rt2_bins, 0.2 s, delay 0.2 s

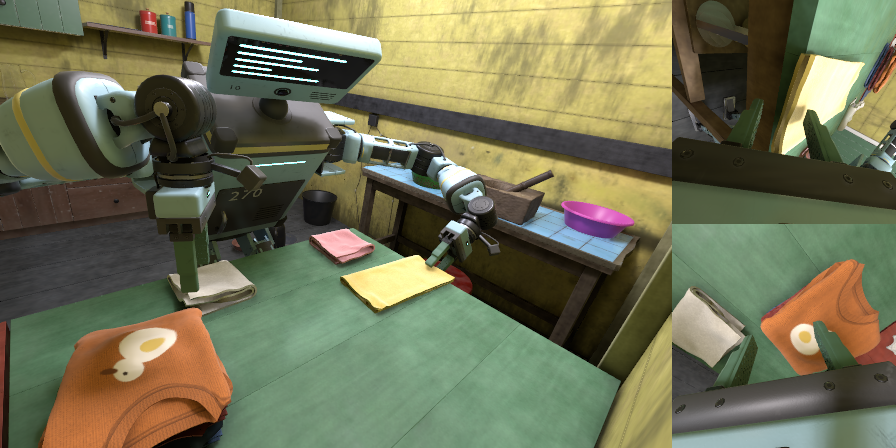R 489 -313 941, 10 0 -100, 86 -50 8, 67. L 535 266 784, -6 -77 -63, -5 -63 77, 49. Base. Camera 888 -439 1203, -66 63 -41, 65 75 12

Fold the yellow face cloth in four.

0 128 128 128 128 128 128 99 128 128 127 128 128 128 142 128 128 128
